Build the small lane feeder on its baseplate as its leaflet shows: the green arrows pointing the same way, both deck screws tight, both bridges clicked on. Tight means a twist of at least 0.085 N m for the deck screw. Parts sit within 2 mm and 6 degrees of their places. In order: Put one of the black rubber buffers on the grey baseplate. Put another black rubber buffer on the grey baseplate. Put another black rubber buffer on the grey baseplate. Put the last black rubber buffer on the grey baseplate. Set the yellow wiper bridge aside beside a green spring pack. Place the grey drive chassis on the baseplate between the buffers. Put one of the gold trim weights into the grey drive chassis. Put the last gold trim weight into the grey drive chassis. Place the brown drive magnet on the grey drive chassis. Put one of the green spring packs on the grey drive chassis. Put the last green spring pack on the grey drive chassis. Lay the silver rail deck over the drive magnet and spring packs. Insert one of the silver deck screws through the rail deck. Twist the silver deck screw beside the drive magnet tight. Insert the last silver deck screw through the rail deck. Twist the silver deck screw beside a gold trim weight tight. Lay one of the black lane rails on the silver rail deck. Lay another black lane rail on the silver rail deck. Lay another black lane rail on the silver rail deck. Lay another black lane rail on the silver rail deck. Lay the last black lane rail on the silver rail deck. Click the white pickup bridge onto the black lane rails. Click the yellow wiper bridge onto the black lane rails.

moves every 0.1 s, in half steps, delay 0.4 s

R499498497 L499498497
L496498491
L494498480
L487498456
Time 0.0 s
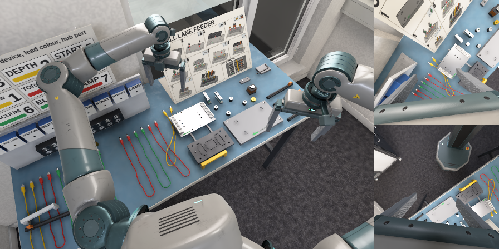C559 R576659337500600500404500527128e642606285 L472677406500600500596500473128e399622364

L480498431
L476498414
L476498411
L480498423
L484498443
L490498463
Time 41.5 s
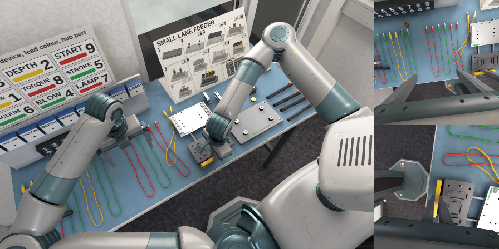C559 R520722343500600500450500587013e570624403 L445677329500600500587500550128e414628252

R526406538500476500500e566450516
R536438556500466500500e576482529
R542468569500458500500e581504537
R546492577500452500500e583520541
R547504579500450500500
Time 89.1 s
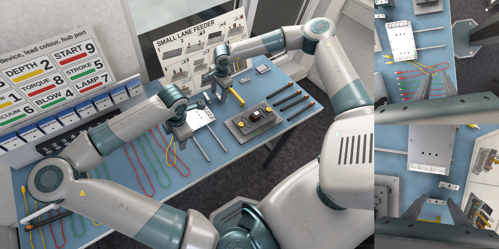C559 R530724426500600500452500588072e611632418 L485688344500600500550500413032e421624289

R503498499500500500490
R503498499500500500490
R501498498500500500490
hold
hold
hold
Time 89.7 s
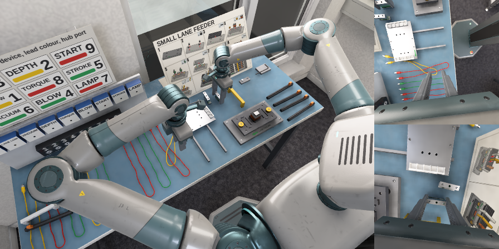C559 R530725426500600500453500588056e611632419 L485688343500600500550500413032e421624289

hold
R501482498
R503464495
R511446483e515466495
R522440464e522462495
R539450435e536460495
R555462409e548462495
R566464395
R572456389
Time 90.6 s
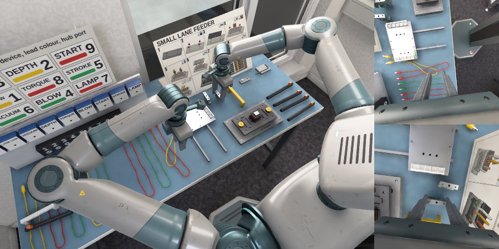C559 R530721426500600500453500588056e612630418 L485688344500600500550500413032e421624289

R575446389
R575440392498498499500
R574440393e553454484
R571448398e546458484
R563474412e531474489
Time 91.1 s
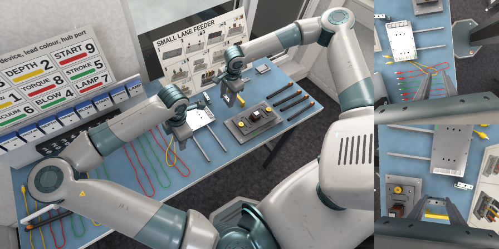C559 R540712410500600501452499588056e622621417 L485688343500600500550500413032e421624289

R549504429e520496498
R533534452e506516506
R520552472e494530510
R510546488e494528510
R504530493
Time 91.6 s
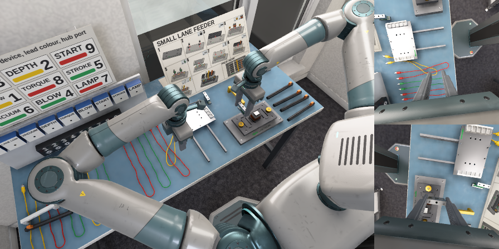C559 R553702390499600501452499588056e632613414 L485688343500600500550500413032e421624289

R502514497
hold
hold
hold
hold
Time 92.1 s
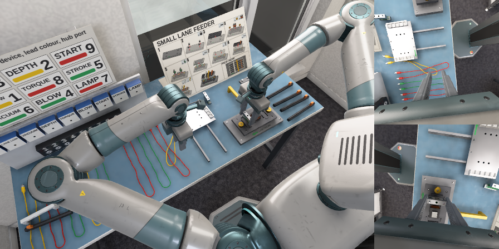C559 R557710384500600500452500588056e632616415 L485688344500600500550500413032e421624289

R501504498
R501510498
R501514498
R501514498
R501514498
R501512498
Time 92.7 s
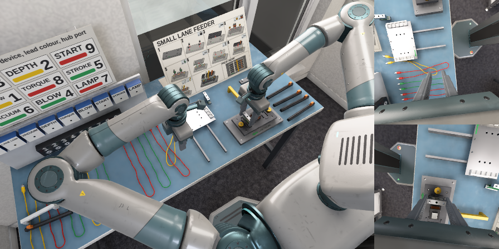C559 R557711384500600500452500588056e632617415 L485688344500600500550500413032e421624289

hold
hold
hold
R502500497500500500510
R502500497500500500508
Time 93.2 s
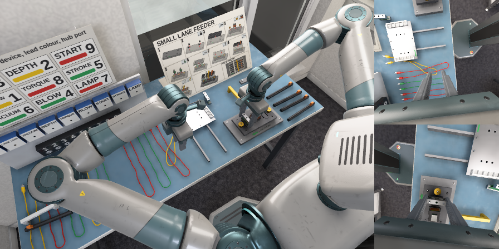C559 R557714384500600500452500587056e631619416 L485688344500600500550500413032e421624289

R501500498
hold
hold
hold
R501482498
R501460498
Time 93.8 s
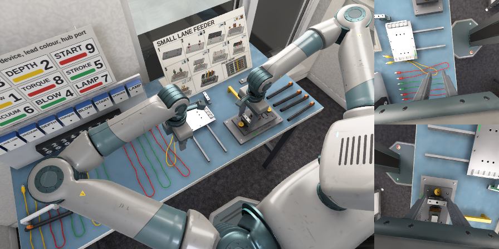C559 R557714384500600500451500587064e631619416 L485688343500600500550500413032e421624289

R497426501e513460487
R492404505500500500508e516444482
R477408518500502500500e499450483
R457430534500504500500e480466490
R433470554500506500500e457492501
R414502569500508500500e434512508
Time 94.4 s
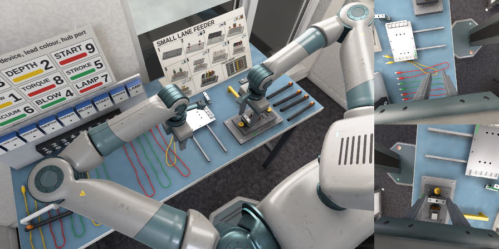C559 R557710384500600500452500587064e632617415 L485688344500600500550500413032e421624289

R403526578500508500500e417526512
R398536582500510500500
R396540586502510501500
R398540587502510501500
R401536594503508502500
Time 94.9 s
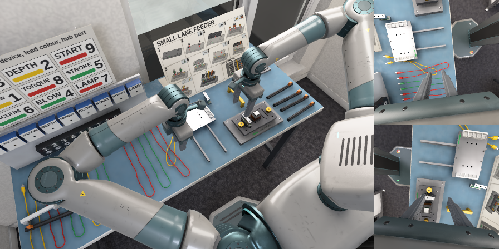C559 R548698392500600500454500589072e628611414 L485688343500600500550500413032e421624289

R406530597503506502500
R419522598e422538496
R435518592e432534495
R457524572
R475534548
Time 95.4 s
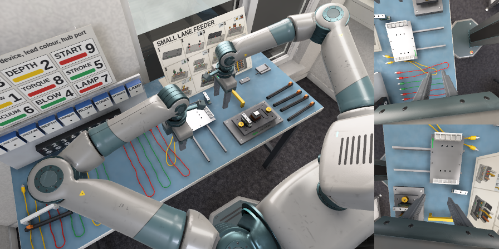C559 R528706408501600499460501591072e610618415 L485688344500600500550500413032e421624289

R488532526
R495524511
hold
hold
hold
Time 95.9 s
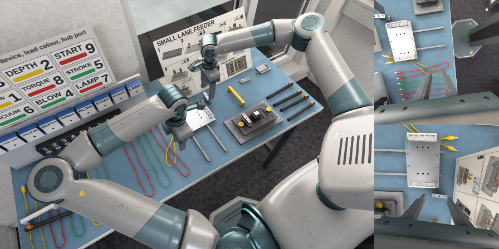C559 R515710424500600499461501592072e599625415 L485688343500600500550500413032e421624289

hold
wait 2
R503498499
hold
hold
R504512500
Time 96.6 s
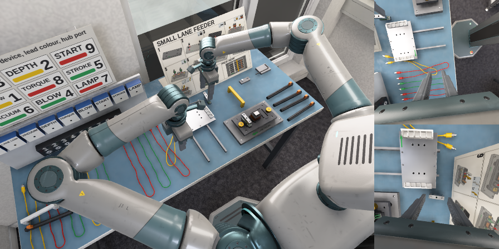C559 R515714426500600500461500592072e598627415 L485688343500600500550500413032e421624289

R506526499498500499500
R506542499
R504550498
R501548498
R501540498
R503528499
hold
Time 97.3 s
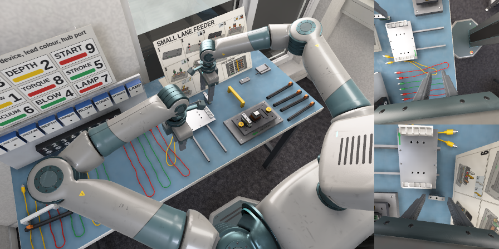C559 R515718426500600499461501592072e597629415 L485688343500600500550500413032e421624289

hold
R501500498502500501460
R502498497502500501460
R501498498500500500460
R501498498500500500490
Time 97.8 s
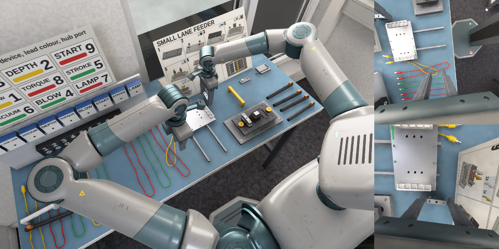C559 R515725426500600499461501592072e596633416 L485688343500600500550500413032e421624289

R503498499500500500490
R503498499500500500490
hold
hold
hold
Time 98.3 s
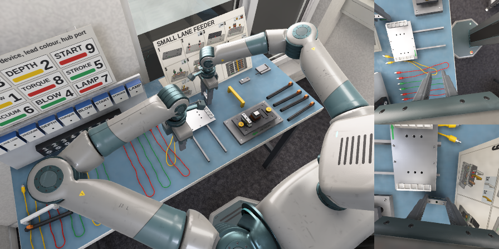C559 R515725426500600500461500592056e596633416 L485688343500600500550500413032e421624289

hold
R501480498
R504460498
R508424495
R520400491e525442494
R544394478500498500500e547434497
R572408465500496500500e571438500
R598432453e598448503
R615454445498494499500
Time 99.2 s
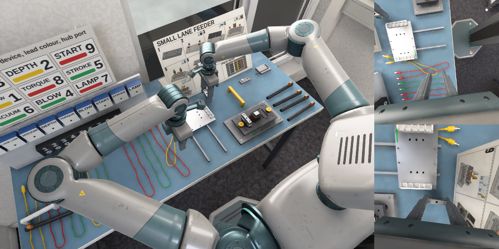C559 R516718426500600500461500592056e597631416 L485688344500600500550500413032e421624289

R626470440498494499500
R629476437498494499500
R629478437498494499500
R630480436498494499500
R630480436498494499500e619490483
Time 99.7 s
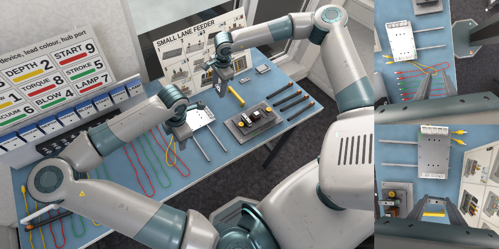C559 R531703419500600500459499591056e612619416 L485688343500600500550500413032e421624289

R630480436498494499500e621492477
R629484437498494499500e619498473
R624494439e614508473
R607520447498496499500e594522479
R583548458
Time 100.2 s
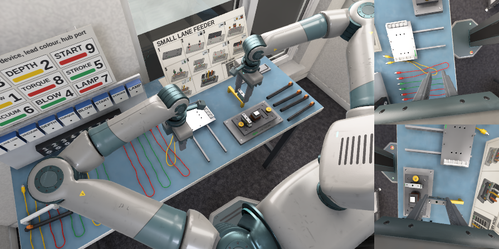C559 R555699407499600501455499589056e637615414 L485688344500600500550500413032e421624289

R553566472
R530570483499498497500
R514552492
R505532496
hold
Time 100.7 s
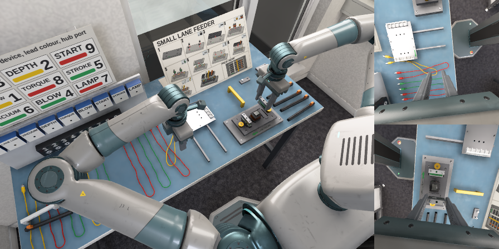C559 R576702397499600500453499588056e658617410 L486688343500600500550500413032e421624289

hold
hold
hold
hold
hold
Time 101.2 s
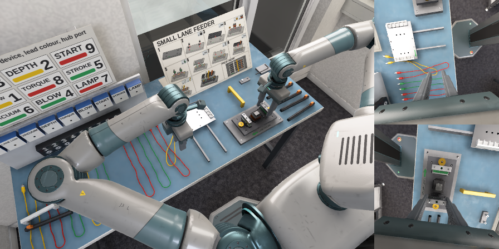C559 R579711396500600500452500588056e660623411 L485688344500600500550500413032e421624289

R499498497
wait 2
R498504496
R497510498499498502500
R497514498
R498514499
R499512497
R499512497
hold
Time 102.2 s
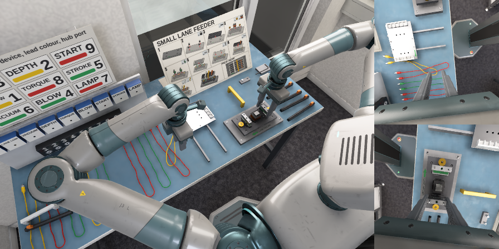C559 R579712396500600500452500588056e659623411 L485688344500600500550500413032e421624289

hold
hold
R499500497500500500510
R499500497500500500508
hold
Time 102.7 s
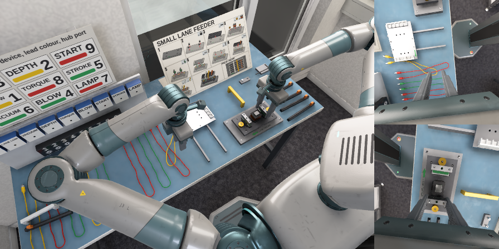C559 R578714396500600500451500587056e659625412 L485688344500600500550500413032e421624289

hold
hold
hold
R501480498 L488498490
R499456497e507474493 L470498481
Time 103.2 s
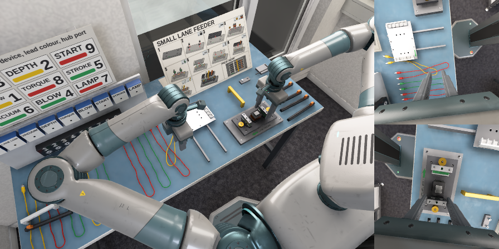C559 R578715396500600500451500587064e659625412 L485688344500600500550500413032e421624289

R495420497e501454487 L441498465
R485396498500500500540e495442485 L418498450
R456398498500500500540e464440494 L406498443
R425418500500500500540e427446506 L408500444
R395454502500500500520e389458518 L426500456
R370482503 L446500469
R359502503
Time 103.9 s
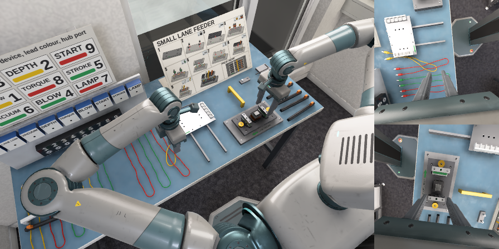C559 R578705396500600500451500587077e659619410 L478688340500600500550500413032e418626280

R354510503
R352514502 L496498495
R352516502502500501500e346508504
R352516502e348510497
R350516502e351512489
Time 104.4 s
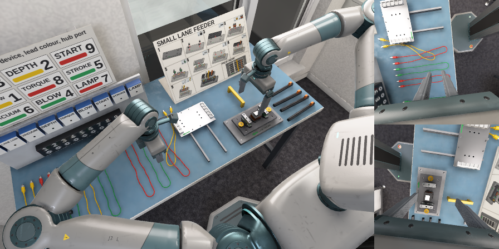C559 R558696397500600499451501587124e640611413 L464688332500600500550500413032e414630264

R351516503
R353520504
R366536503
R380556502
R416576502
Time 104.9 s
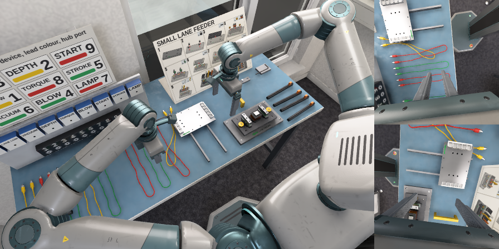C559 R529699397501600499452501587124e610612413 L464688331500600500550500413032e414630263

R447586502
R477572502
R492550502
R500526500
R503512499
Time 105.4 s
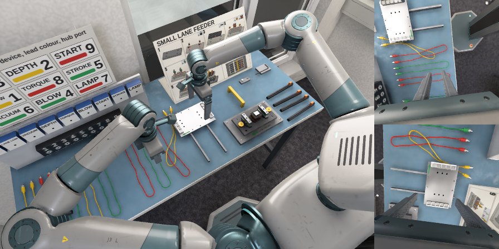C559 R503707398501600499451501587124e585620409 L463688331500600500550500413032e414630263

R503506499
hold
hold
hold
hold
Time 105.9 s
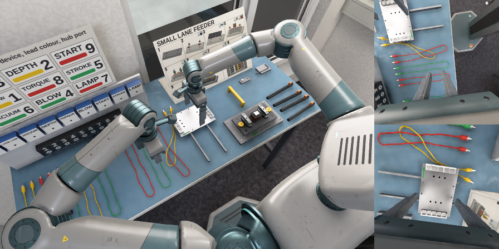C559 R500717398500600500451500587124e581626409 L464688331500600500550500413032e414630263

hold
hold
R506498499 L506496502
hold
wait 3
R503512499
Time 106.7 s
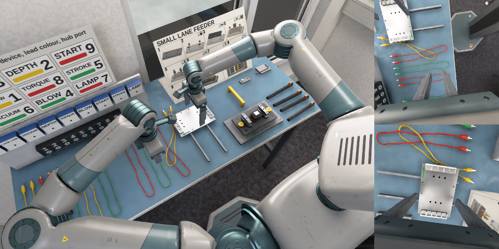C559 R500717398500600500451500587124e581627410 L464688331500600500550500413032e414630263

R503528499e491514499
R503540499
R503540499
R503528499
hold
hold
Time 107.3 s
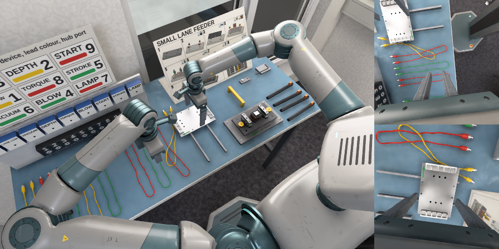C559 R500719398500600500451500587124e581627410 L464688332500600500550500413032e414630264

R504500498500498500460
R504500498500498500460
R503500499500500500460
R503500499500500500490
R503500499500500500490
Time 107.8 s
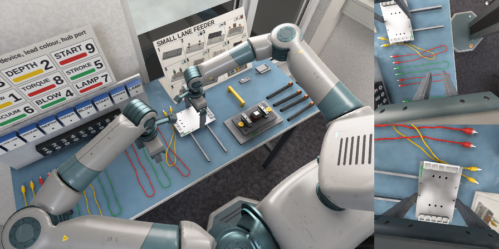C559 R500724398500600500452500587124e580630410 L464688332500600500550500413032e414630264

R503500499500500500490
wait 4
R503482499
R506460499
R517424499
R534394495
R568388493
R596402490
R621424491e611448518
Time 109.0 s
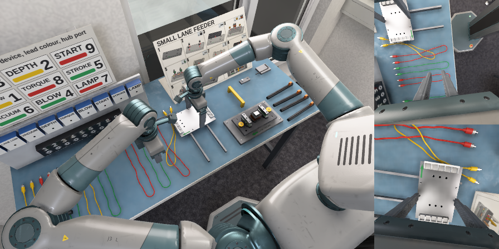C559 R500723398500600500451500587117e581629410 L464688332500600500550500413032e414630264

R633442492e621458517
R638450490e629460513
R642454488
R643454486
R643456486
